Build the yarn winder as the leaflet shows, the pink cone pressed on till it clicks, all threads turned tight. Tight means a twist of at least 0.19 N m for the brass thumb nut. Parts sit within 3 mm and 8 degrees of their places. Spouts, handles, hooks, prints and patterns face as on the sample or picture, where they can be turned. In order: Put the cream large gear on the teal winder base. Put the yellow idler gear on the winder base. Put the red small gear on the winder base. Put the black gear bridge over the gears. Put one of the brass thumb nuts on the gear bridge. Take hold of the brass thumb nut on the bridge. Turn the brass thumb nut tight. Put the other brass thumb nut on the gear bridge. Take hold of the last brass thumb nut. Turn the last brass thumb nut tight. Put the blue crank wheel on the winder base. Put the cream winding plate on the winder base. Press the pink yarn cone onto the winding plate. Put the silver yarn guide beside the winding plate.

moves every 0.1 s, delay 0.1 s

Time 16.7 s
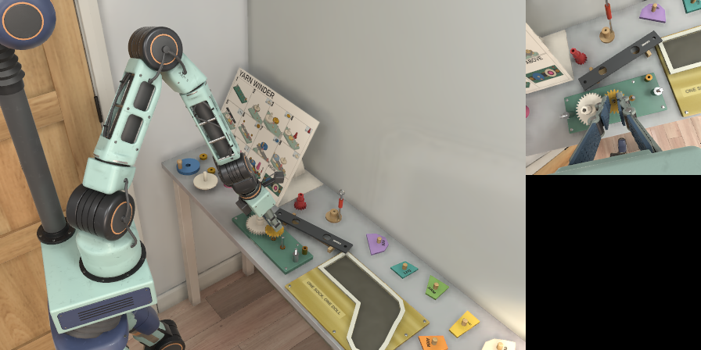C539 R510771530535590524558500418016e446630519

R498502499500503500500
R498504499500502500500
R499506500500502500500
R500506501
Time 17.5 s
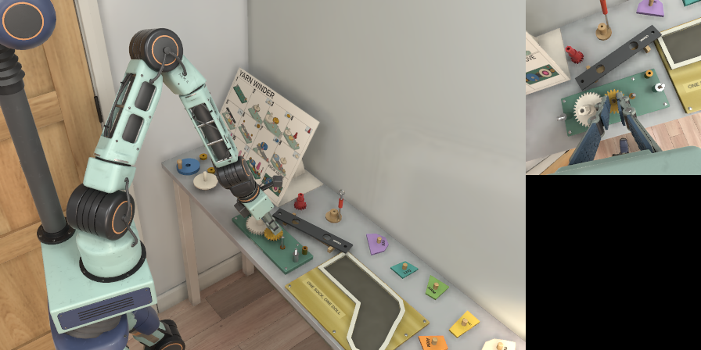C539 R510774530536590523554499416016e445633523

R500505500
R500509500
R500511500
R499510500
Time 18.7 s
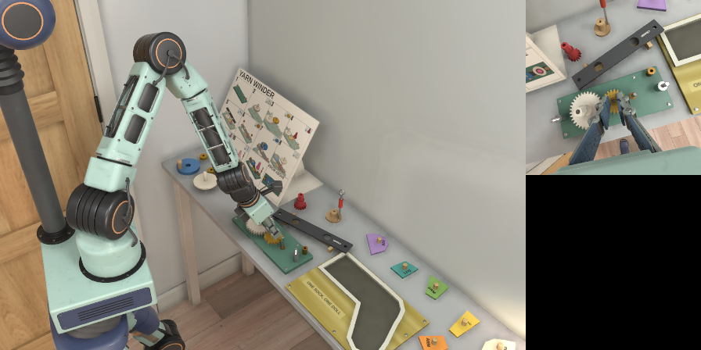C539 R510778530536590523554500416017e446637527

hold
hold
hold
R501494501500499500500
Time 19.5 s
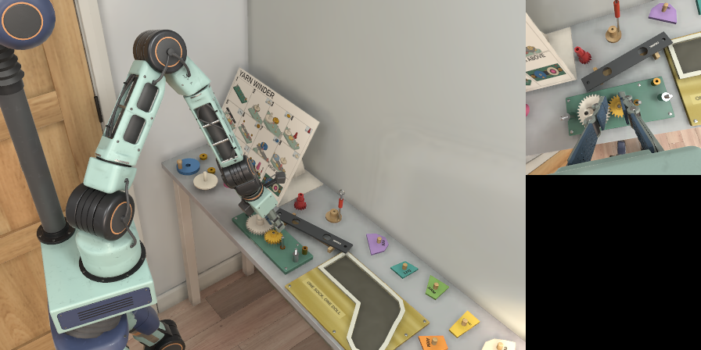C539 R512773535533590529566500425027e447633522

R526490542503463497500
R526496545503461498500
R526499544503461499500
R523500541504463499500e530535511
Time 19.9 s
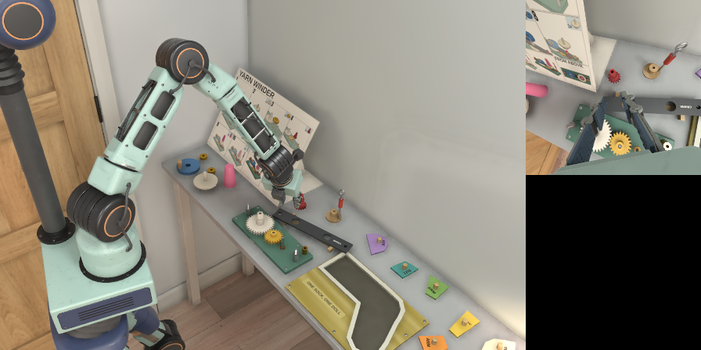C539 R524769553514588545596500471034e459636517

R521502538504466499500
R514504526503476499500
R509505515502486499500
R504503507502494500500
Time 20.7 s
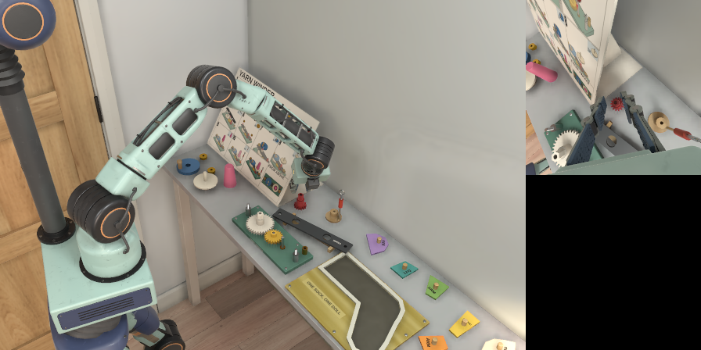C539 R533771567491586550598501518034e473653521

R501513498
R501521498499501500500
R501525498
R500522500
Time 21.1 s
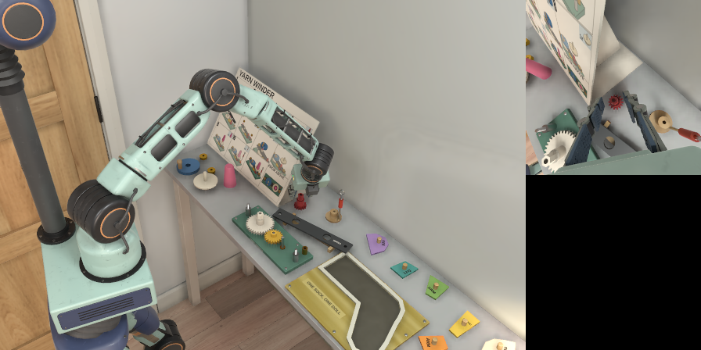C539 R533778567491587549599500517044e475656521

R501514500
R500506500
R500502500
R500500500
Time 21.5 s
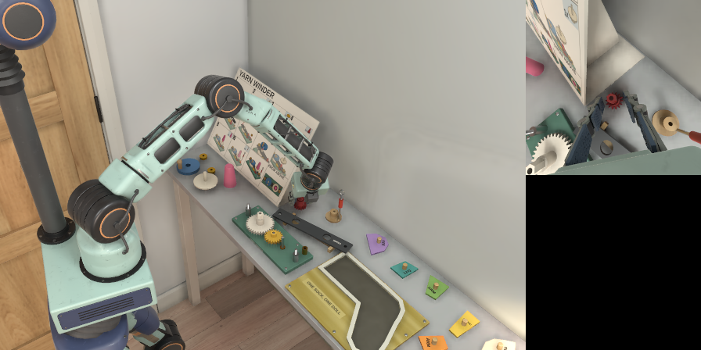C539 R533783567491587549599500517044e477660522

hold
R500500500500500500468
hold
hold
hold
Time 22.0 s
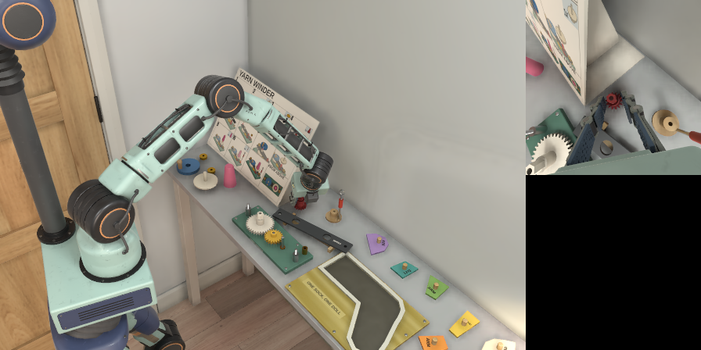C539 R533783567491587549599500517029e477661522

hold
hold
hold
hold
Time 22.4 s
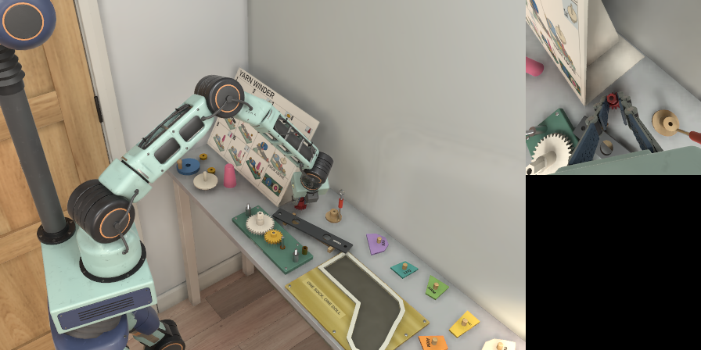C539 R533783567491587549599500517021e477661522

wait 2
R500492499
R499483497500502500500
R495472487500509500500e484470495
R490466474500518500500e475456490
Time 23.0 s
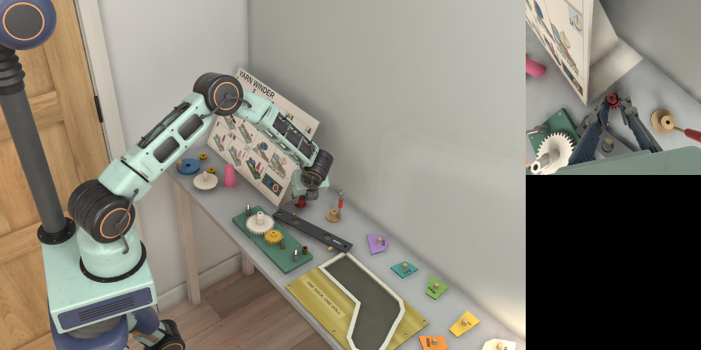C539 R533780566492587550599500516021e476658521

R486471460500528500500e471451483
R482482449499536501500e470454479
R479490443499539501500e470460479
R478494441499540501500e470468484
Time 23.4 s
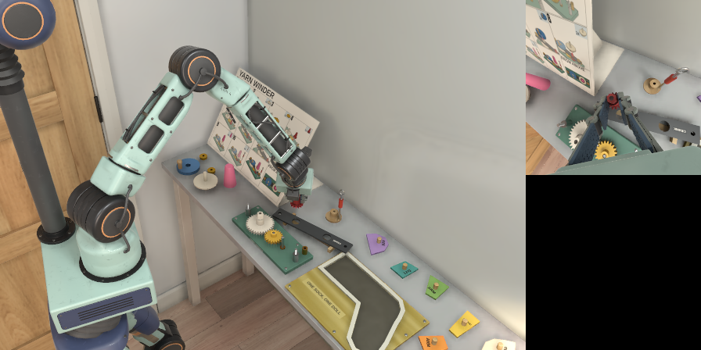C539 R527768550514586549597499475021e464637514

R479498444499539501500e471477492
R482500451498534501500e474486500
R486503464498525501500
R492504479499515501500
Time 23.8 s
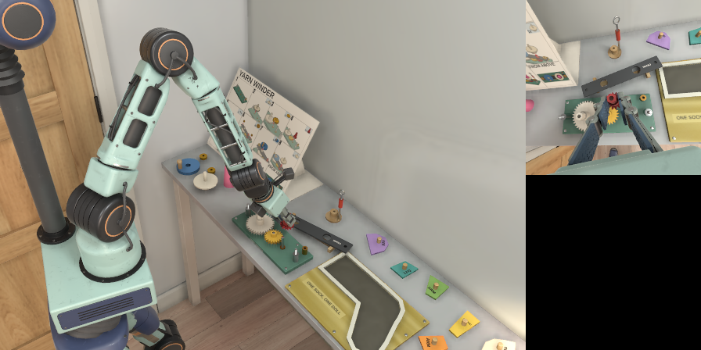C539 R517765526538586534568499426021e451626510

R498504491500507500500
R500502497500502500500
hold
hold
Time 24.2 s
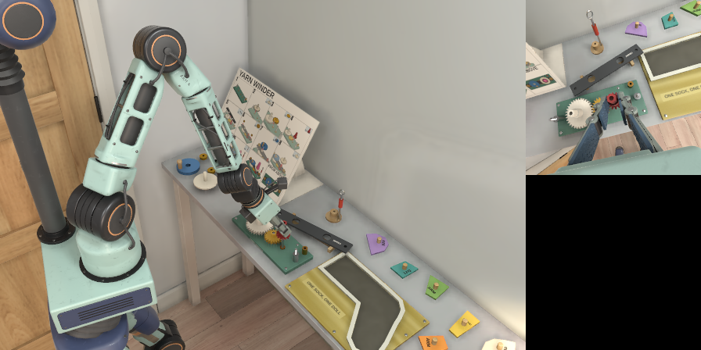C539 R515766521542586527556499417021e449626512

R501501501500498500500
R500502501500496500500
R500504501501496500500
R500505501
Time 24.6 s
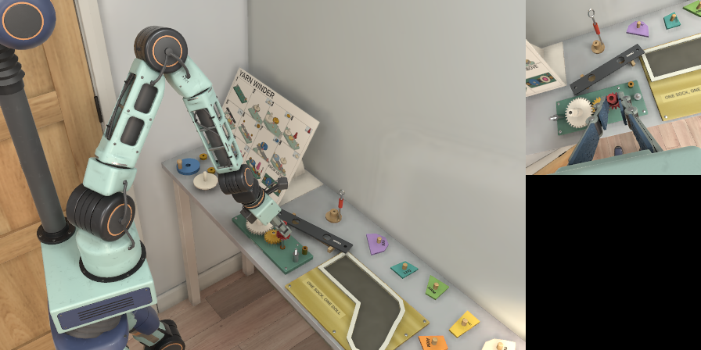C539 R515767521541587529559499419021e450627512

R500506501500499500500
R500505500
R500503500
hold
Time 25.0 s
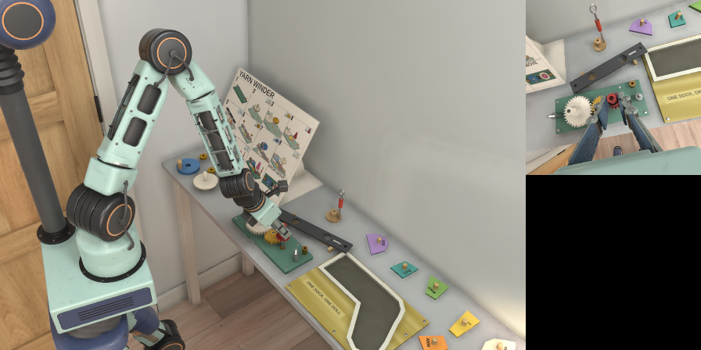C539 R515769521540586530561499421021e452629514

hold
R500507500
R500514500
R500518501
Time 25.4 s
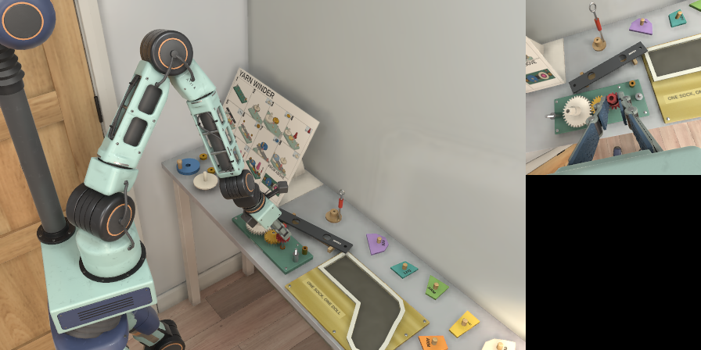C539 R515770521540586530561499421021e452630515

R499517501
R500514500
R500511500
R500507500
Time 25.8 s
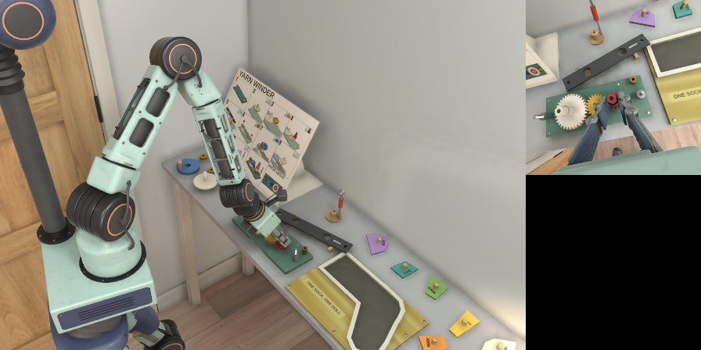C539 R515777521541586530561499421021e456637521

hold
hold
R500503500500500501515
hold
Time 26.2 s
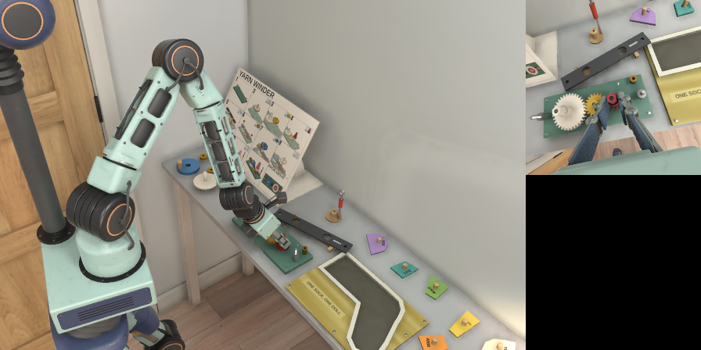C539 R515778521541586530561499421021e456638522

hold
hold
hold
hold
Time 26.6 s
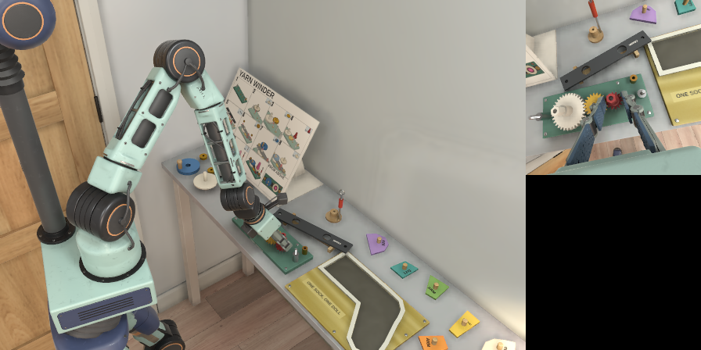C539 R515779521540586530561499421036e457639522

R503493503499502500500
R507487506498506502522
R513488511498512505500
R520492515497517507500
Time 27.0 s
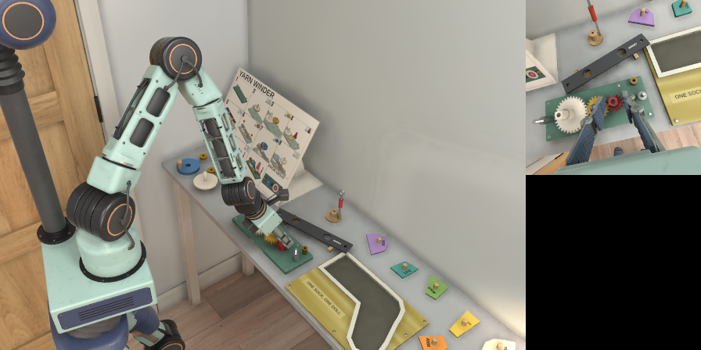C539 R516776522541587527557499418037e455635520

R524493518496520507500
R524493517496521507500
R522494515497520507500
R521495514499520508500
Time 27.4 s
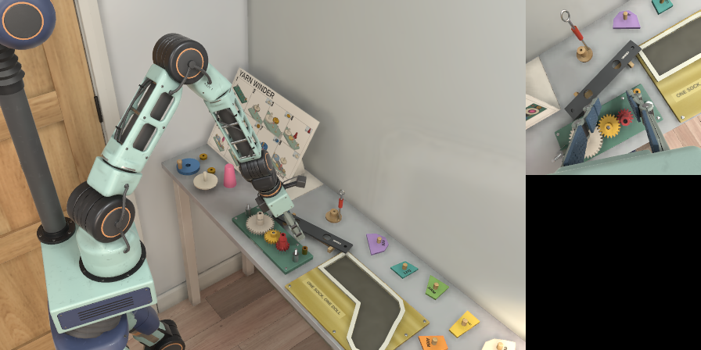C539 R526774529537592511532499405058e462631508

R516499515499520509500e526514486
R515499515500525511500e527520491
R514499515501532514500e535527484
R512498511503537516500e539532477
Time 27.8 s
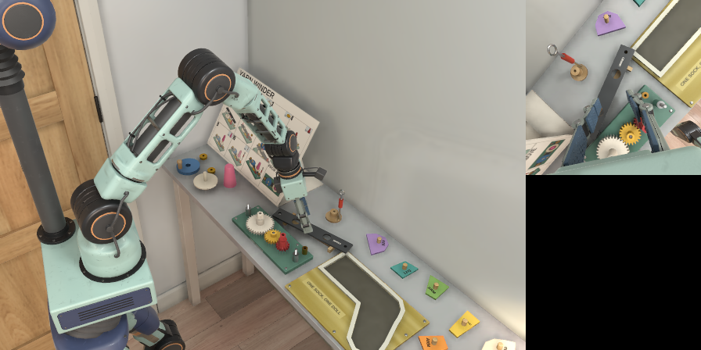C539 R534773536525597498498499400058e475637499

R507499507505537515500e535531473
R504500504505530512500e527526475
R502503502504520507500e518519481
R501504501503511504500
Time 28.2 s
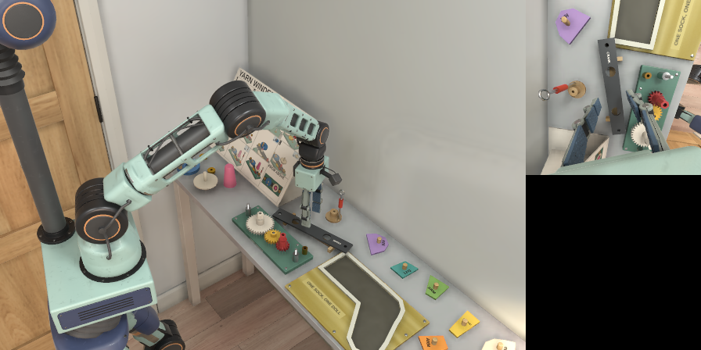C539 R538772539503600497448498415058e490650488

hold
R500501500
hold
hold
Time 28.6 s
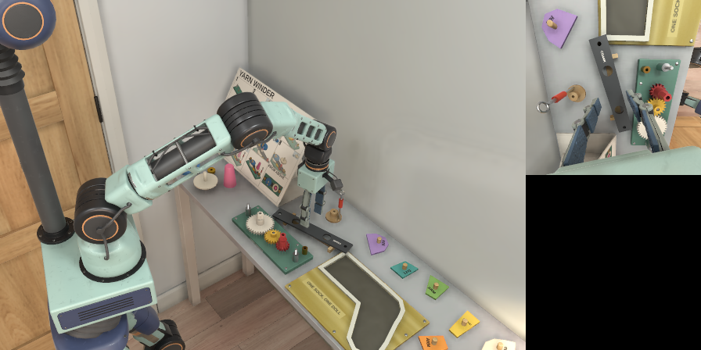C539 R538774540499600499440499420058e493653485

hold
R501505499
R502512497
R502521497500499499500
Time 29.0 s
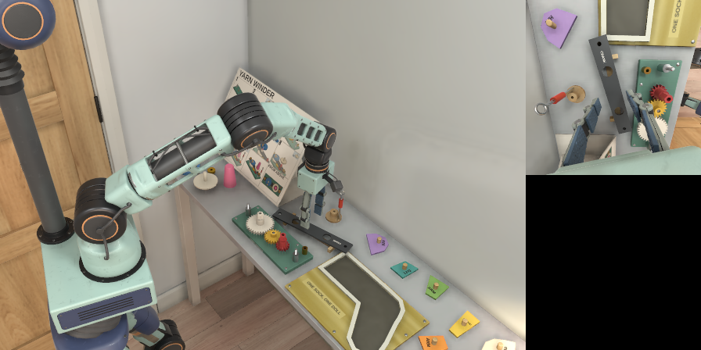C539 R539775539499600499440499420058e493653485

R501525498
R500522500
R501514500
R500507500
